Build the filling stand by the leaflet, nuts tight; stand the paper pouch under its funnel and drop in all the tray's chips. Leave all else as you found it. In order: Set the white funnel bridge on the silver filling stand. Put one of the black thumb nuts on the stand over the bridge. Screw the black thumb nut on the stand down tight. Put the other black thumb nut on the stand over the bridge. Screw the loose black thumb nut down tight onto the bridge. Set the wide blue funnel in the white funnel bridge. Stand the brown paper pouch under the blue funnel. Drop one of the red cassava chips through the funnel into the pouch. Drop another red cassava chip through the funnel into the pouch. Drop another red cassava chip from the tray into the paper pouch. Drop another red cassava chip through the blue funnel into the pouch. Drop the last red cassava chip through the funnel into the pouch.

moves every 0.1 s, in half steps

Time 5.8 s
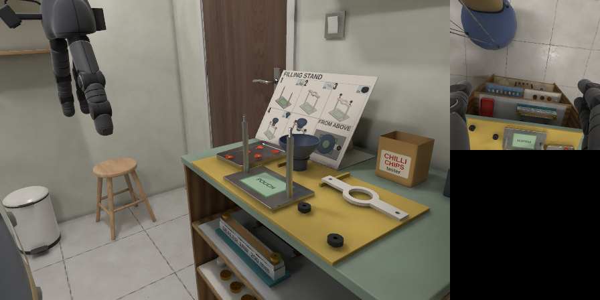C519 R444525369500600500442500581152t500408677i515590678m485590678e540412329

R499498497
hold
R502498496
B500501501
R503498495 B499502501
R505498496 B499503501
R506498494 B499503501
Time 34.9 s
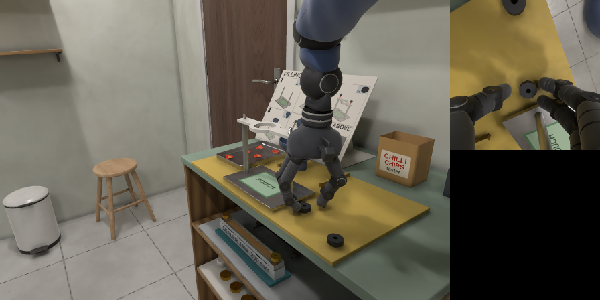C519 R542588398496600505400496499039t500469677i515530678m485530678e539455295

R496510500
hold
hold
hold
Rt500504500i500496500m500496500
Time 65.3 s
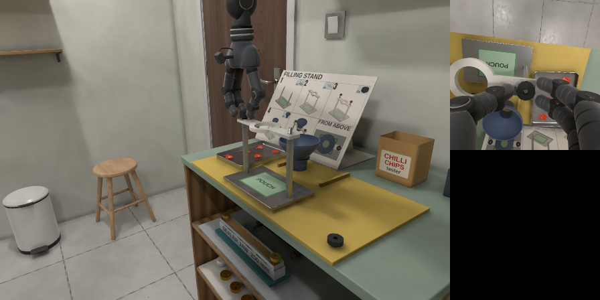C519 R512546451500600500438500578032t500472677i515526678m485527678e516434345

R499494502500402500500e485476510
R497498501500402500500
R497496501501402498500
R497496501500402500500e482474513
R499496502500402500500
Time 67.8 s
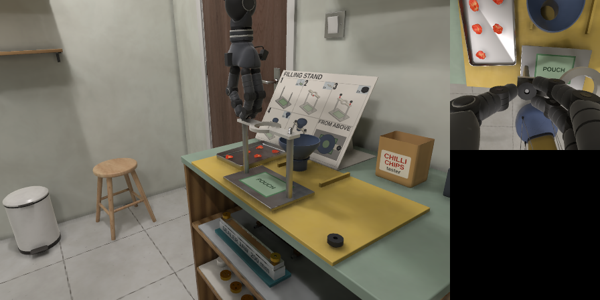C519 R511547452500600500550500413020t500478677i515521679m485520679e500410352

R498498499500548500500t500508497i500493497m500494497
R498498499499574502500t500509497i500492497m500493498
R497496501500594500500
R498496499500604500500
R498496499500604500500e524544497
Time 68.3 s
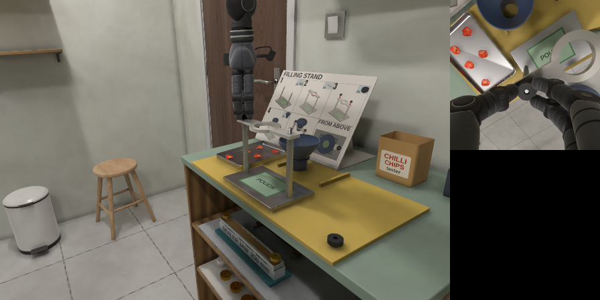C519 R512547452500600500480500402017t500479676i515519678m485519678e507418349

R498498499500602500500
R498496499500602500500
R497496496499602502500e516538500
R497496496499602502500
R496496498500600500500
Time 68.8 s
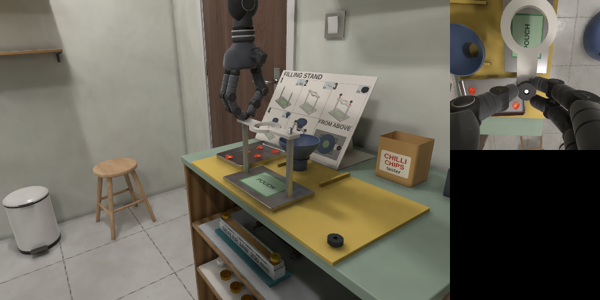C519 R512547452499600500408500460017t500479676i515519678m485519678e513427346

R496496498500600500500e513536500
R496498498500598500500
R495496497500598500500
R495496497499598502500e508532502
R496498498499568502500
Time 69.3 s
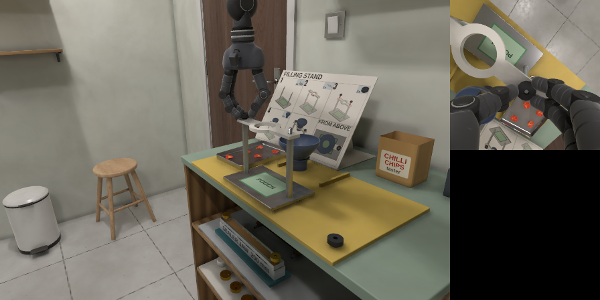C519 R512547451500600501414500550017t500479676i515519678m485519678e517436345

R496496500500528500500
hold
hold
R496496498500518500500e494492508
R496496498500536500500t500515494i500489496m500489496e485472510
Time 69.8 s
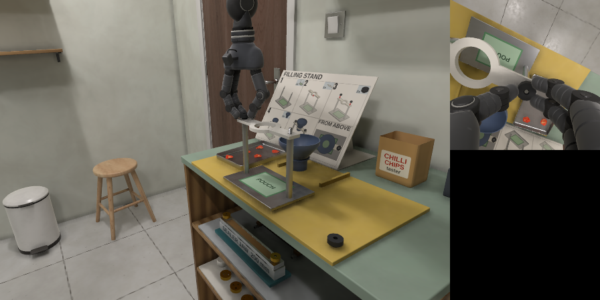C519 R512547451500600500424500565017t500479676i515519678m485519678e516435345

R496496498500542500500t500523490i500482493m500483493e485474510
R496496500500542500500t500524489m500482492
R497496501500544500500t500524489i500481493m500482493
R498496499500544500500m500482493e501510503
R498496499500542500500e493490505
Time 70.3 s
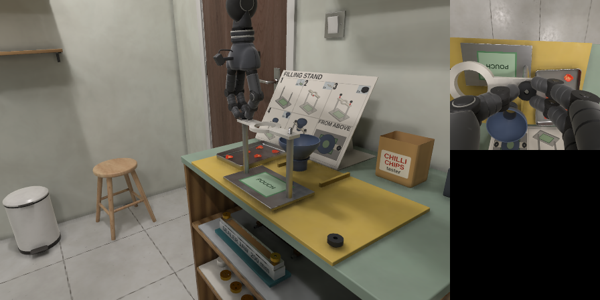C519 R512547451500600500455500589015t500480676i515518678m485518677e515432345

R497496501500544500500e493490505
R497496501500544500500
R497496501500544500500
R497496501500544500500
R497496501501544498500e498502504
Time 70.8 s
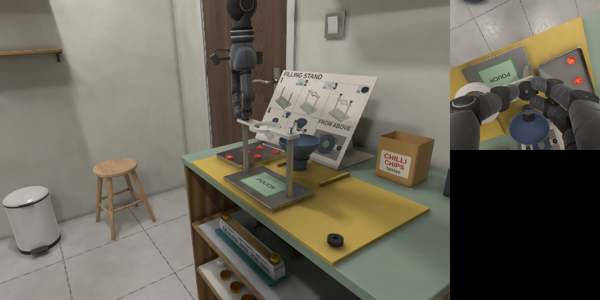C519 R512547451500600500494500600015t500480676i515518678m485518677e515433346

R497496501501544498500e492488507
R498496499500542500500
R500496500500528500500
hold
hold
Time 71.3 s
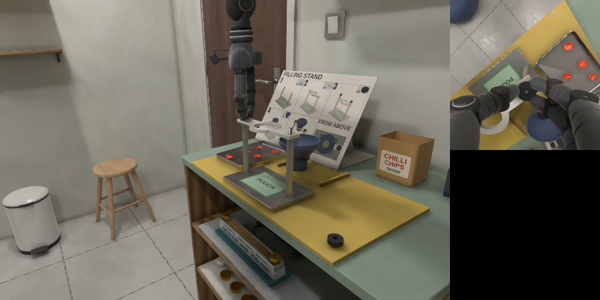C519 R512547451500600500521500598015t500480676i515517678m485519678e515431346

R498496499500500500500
hold
hold
hold
R496496498500500500500
hold
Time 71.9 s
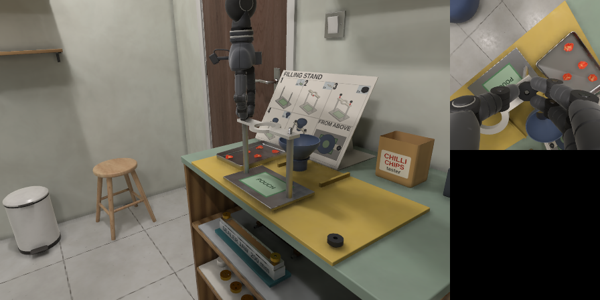C519 R511547451500600500519500598015t500480676i515517678m485519678e515431345

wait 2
Rt500522490i500483493
Rt500511496i500492497m500491497
Rt500499500i500500501m500500501
Rt500498500i500501500m500501500
Rt500497500i500502500m500502500
Rt500497500i500504499m500503499
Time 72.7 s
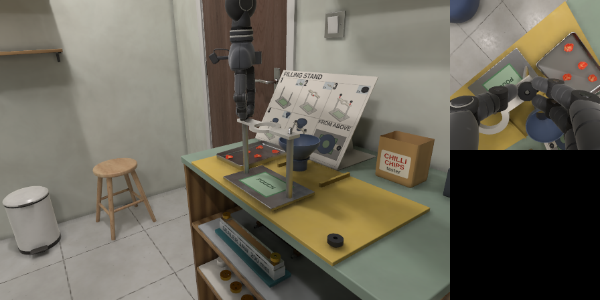C519 R511547451500600500519500598021t500477676i515520678m485522679e515431345

Rt500493500i500509499m500507499
Ri500510499m500507499
Ri500508500m500505500
Ri500502500m500501500
Ri500499501
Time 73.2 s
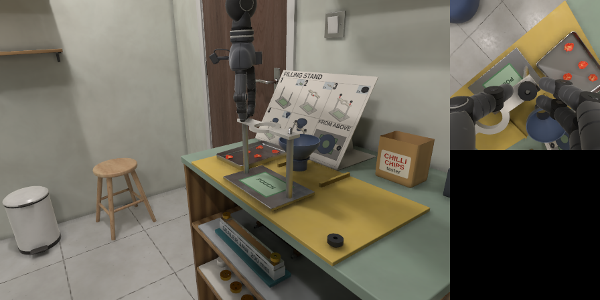C519 R512547451500600500520500598036t500471676i515529678m485528678e515431345

R503482490501494498500t500500501
R512458473501482498500
R525450441500464500500
R537464409500446500500e531468421
R545480390500434500500e535468405
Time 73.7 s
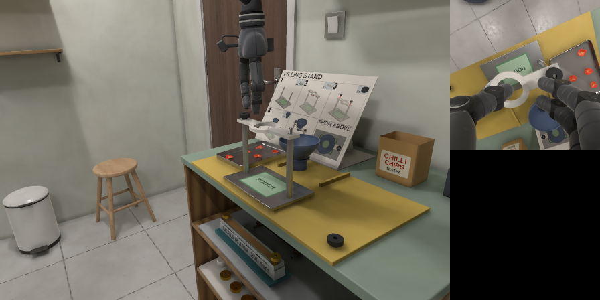C519 R519539436501600501488499599035t500471677i515528678m485528678e520424332

R548488385498430499500e533474400
R547492387497428501500e530482402
R546494389497428501500e524484404
R544502392498428499500e522490408
R542516396498426499500e520498411
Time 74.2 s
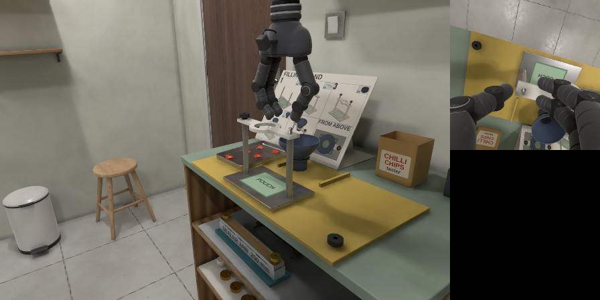C519 R532539406500600501428499569035t500471677i515528678m485528678e527418303

R540534404498426499500e527528419
R536548411498428499500e531550426
R535566417498428499500e532568427
R533580422498426499500e529570438
R529588425498428499500e527578442
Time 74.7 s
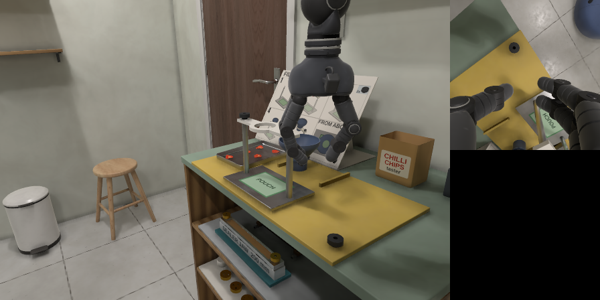C519 R542557382499600500400499506035t500471677i515528678m485528678e535430282

R526588430498434499500e522574446
R522586437500440500500e517574450
R518578449500444500500e514568462
R513568466501460498500
R505556482501480498500
